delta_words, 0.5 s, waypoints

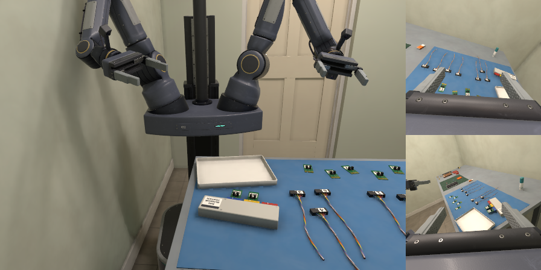R -144 91 733, 86 22 -46, -50 18 -84, 110. L 410 123 793, -16 27 -95, -97 -21 10, 110. Camera 374, -1 35 94, 100 3 0

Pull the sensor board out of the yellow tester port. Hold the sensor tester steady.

R down 2 near 13 tipaway 3 cw 1 tipleft 2 L left 11 down 5 near 20 cw 4 tipright 1
